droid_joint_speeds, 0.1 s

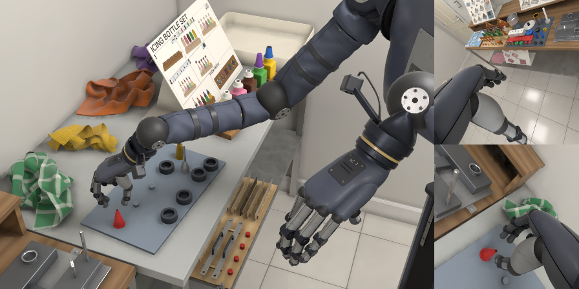R joints 32 16 -10 64 -1 -63 34, 667 -348 90, 0 -1 -100, 88 -47 0, 29, tips 15 25 125, 24 68 125, 6 69 125, -10 40 66, -22 39 60. L joints 79 53 -58 124 63 -97 61, 499 202 436, 0 0 -100, -100 0 0, 96, tips 15 12 123, 21 -106 124, 4 -106 125, -13 -107 122, -28 -104 102. Torso joints 888. Camera 856 610 997, -34 -71 -62, -90 44 0

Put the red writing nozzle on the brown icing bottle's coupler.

[0.01, -0.01, 0.00, -0.02, -0.01, 0.00, 0.00, 0.70, 0.000, 0.000, 0.000, 0.000, 0.000, 0.000, 0.000, 0.000, 0.000, 0.000, 0.000, 0.000, 0.000, 0.000, 0.000, -0.01, 0.01, 0.00, -0.01, 0.00, 0.01, -0.02, 0.00, 0.000, 0.000, 0.000, 0.000, 0.000, 0.000, 0.000, 0.000, 0.000, 0.000, 0.000, 0.000, 0.000, 0.000, 0.000, 0.000]
